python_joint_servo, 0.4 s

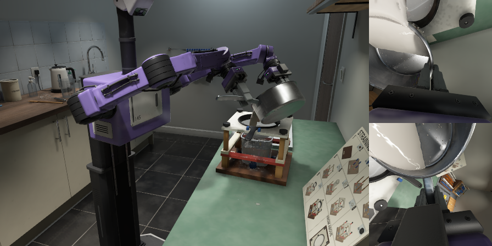R joints 117 -15 87 72 21 136 146, 505 114 326, 66 -35 -66, 58 -32 75, 23. L joints 122 72 74 100 -60 -63 16, 615 312 327, 66 -36 -66, 48 87 1, 10. Torso joints 764. Base. Camera 846 -824 578, -51 79 -32, 84 54 -2
right.servo_j([2.047, -0.253, 1.524, 1.252, 0.362, 2.380, 2.544])
right.gripper.move(0.023)
left.servo_j([2.126, 1.250, 1.298, 1.737, -1.051, -1.101, 0.271])
left.gripper.move(0.010)
torso.move(0.764)
base.move(0.000, 0.000, 0.000)

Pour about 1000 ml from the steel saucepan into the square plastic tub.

right.servo_j([2.069, -0.267, 1.516, 1.268, 0.354, 2.403, 2.556])
right.gripper.move(0.000)
left.servo_j([2.136, 1.295, 1.299, 1.779, -1.069, -1.088, 0.275])
left.gripper.move(0.000)
